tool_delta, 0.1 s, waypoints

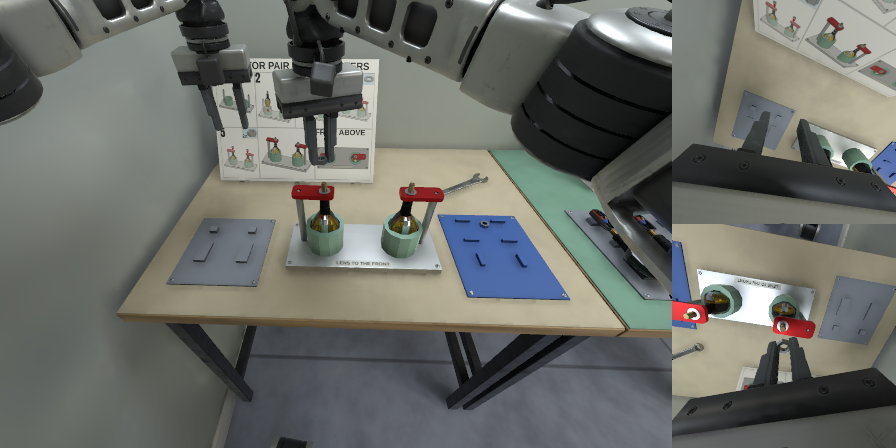R -23 213 381, 0 100 0, -94 0 -34, 16. L -202 210 499, 0 100 0, 99 0 14, 39. Base. Head 8 44. Camera 421, 0 70 72, 100 0 0

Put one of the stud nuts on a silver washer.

R503500508500500501484 L500500500500500500500 B500500500 E499500
